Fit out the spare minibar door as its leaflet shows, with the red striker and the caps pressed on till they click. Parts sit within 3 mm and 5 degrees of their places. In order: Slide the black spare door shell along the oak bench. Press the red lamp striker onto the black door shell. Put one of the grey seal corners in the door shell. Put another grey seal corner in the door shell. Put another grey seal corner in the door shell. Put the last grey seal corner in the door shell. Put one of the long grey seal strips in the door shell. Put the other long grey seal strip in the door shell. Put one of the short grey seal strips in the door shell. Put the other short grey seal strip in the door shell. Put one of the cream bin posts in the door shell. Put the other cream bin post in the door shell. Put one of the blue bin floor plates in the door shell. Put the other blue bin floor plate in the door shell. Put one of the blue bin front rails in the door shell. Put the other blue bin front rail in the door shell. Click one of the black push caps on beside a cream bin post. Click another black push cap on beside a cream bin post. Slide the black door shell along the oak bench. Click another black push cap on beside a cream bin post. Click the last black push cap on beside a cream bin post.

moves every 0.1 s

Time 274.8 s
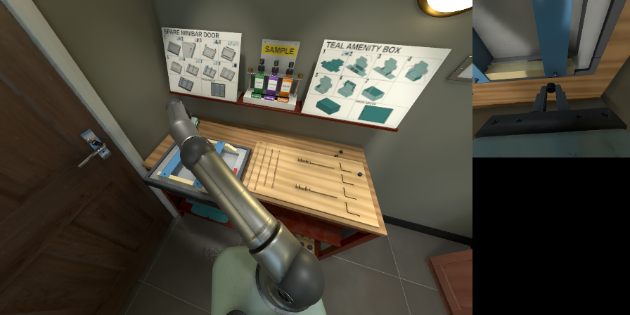C549 R441651429514590541405500531017e474587325

R493500502
R498500500500501500500
hold
hold
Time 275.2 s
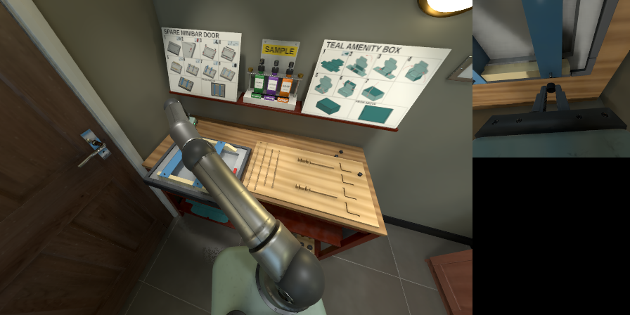C549 R439651430514590541405500531017e474590326

hold
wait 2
R498502496
R497504492
R497505493
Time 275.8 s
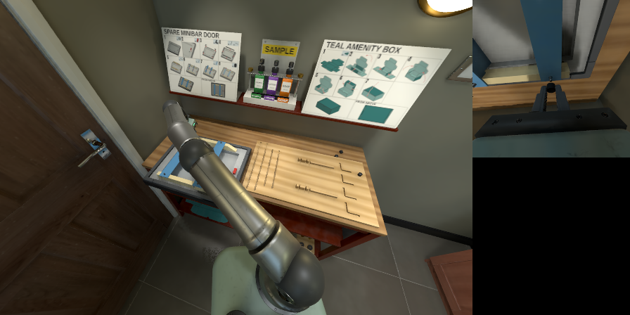C549 R438652428514590541405500531017e473588324

R498505497
R499504499
R499502499
R500502500
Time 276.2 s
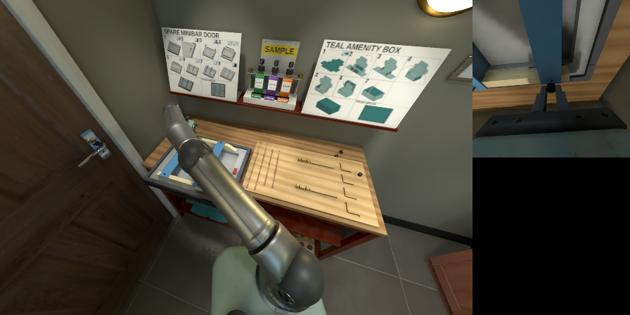C549 R438654427514590541405500531017e472588324

R500503500
R500504500
R500506500
R500507500
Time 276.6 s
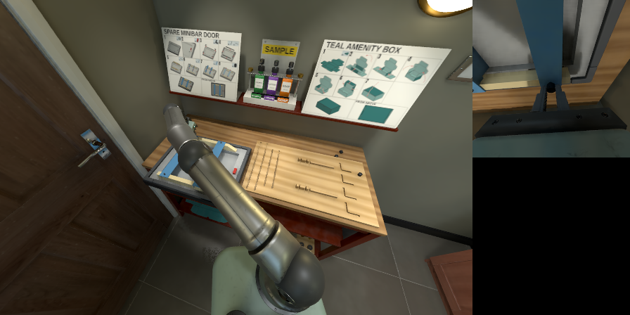C549 R438656427514590541405500531017e472589324

R500507500
R500507500
R500508500
hold
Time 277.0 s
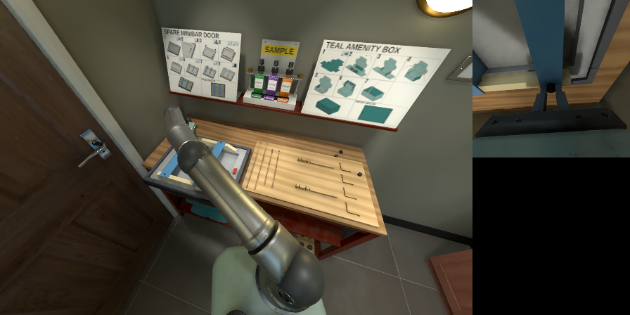C549 R438657427514590542405500531017e471589324

hold
R500503500
R500499500
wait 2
R500498500500500500510
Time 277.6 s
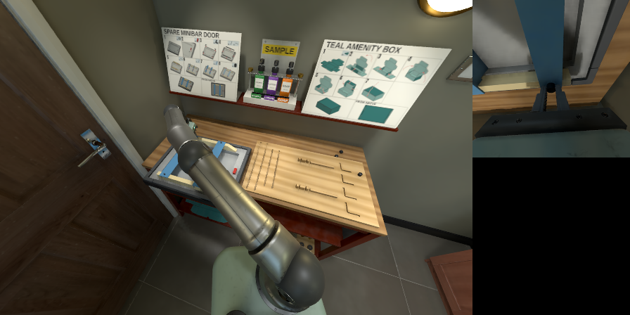C549 R438657427514590541405500531017e472589324

R500498500500500500508
hold
hold
R501495500
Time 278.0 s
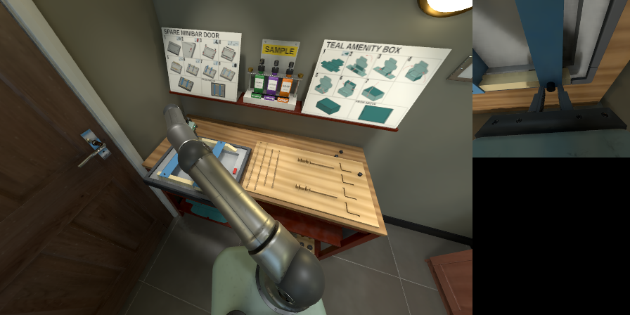C549 R438656427514590541405500531025e472589324

R503485499
R516481498
R537487496e505465485
R553494494501500500500
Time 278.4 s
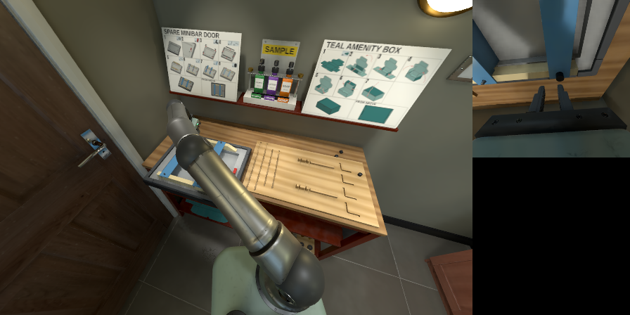C549 R446650426514590541405500531025e473579320

R560498493
R562499493501500499500
R563500493501500499500
R563500493501500499500
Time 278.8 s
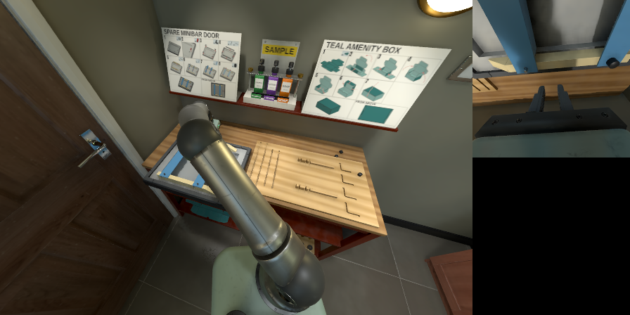C549 R473650423514589543405500531025e482563315

R564500493501500499500
R563500493501500499509
R563500493501500500500
R563500493502500500500
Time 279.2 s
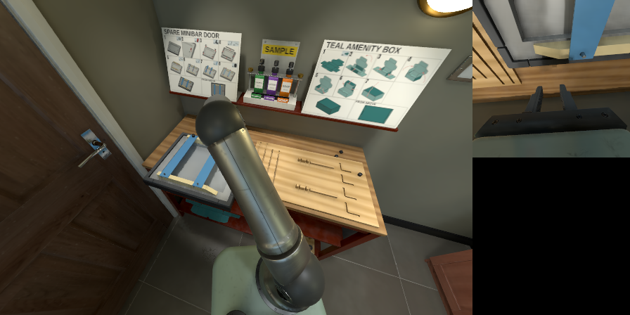C549 R498650420514588545405500531034e495552315

R563499493
R562500493501500499500
R563500493501500499500
R562500493501500499500
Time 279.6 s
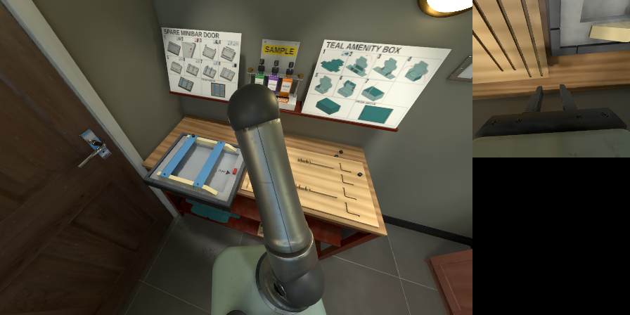C549 R526650417515587547405500530034e511545316

R563499493502500499500
R563500493
R563499493501500500500
R563500493502500500500
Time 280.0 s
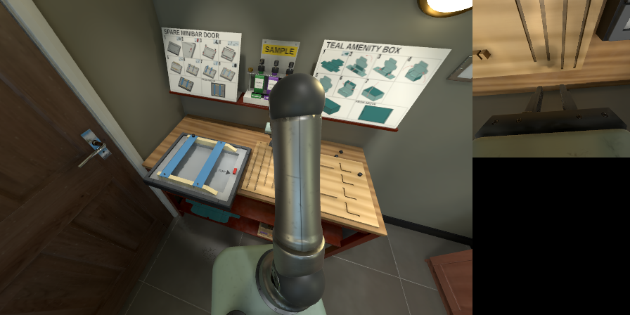C549 R558649413516586549405500530034e530542317

R563499493
R563500493501500499500
R563500493502500499500
R563500492
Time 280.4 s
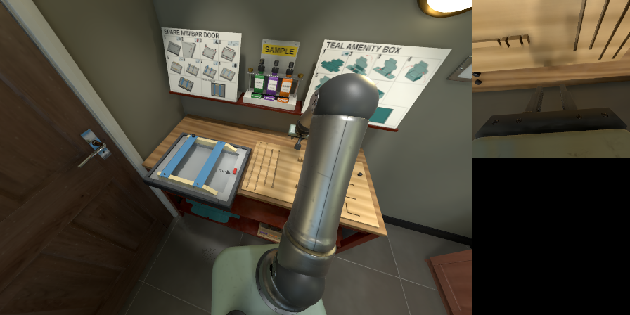C549 R586649410517584552405500530034e552542315

R563500491502500500500
R563501490
R563503488501499500500
R561506487501499499500
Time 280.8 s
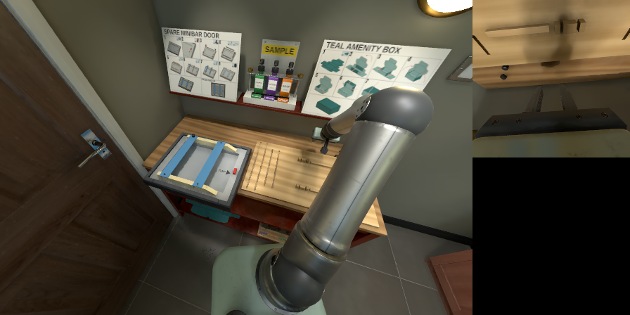C549 R611650406517583553405500530034e573546310

R560509486502500499500
R555514488
R550519490501500500500e534523495
R538522497
